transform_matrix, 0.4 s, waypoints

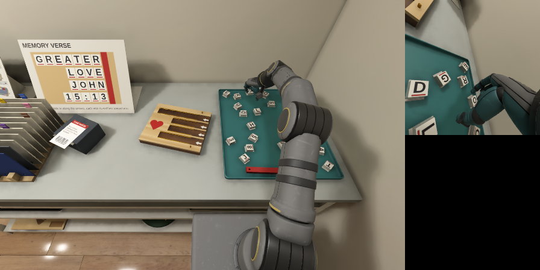R 682 -66 59, 13 -18 -97, 81 59 0, 33, tips 13 8 105, 13 70 106, 5 37 62. Base. Head 0 53. Camera 15 158 633, 61 0 -80, 0 -100 0
matrix: -0.573 0.809 0.130 0.682 0.788 0.588 -0.181 -0.066 -0.223 -0.001 -0.975 0.059; gripper: 0.033; thumb: 0.013 0.008 0.105; index: 0.013 0.070 0.106; middle: 0.005 0.037 0.062
base: 0.000 0.000 0.000
head: -0.001 0.919

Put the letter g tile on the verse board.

matrix: -0.537 0.843 0.017 0.665 0.843 0.538 -0.022 -0.041 -0.028 0.002 -1.000 0.061; gripper: 0.034; thumb: 0.013 0.007 0.105; index: 0.013 0.071 0.106
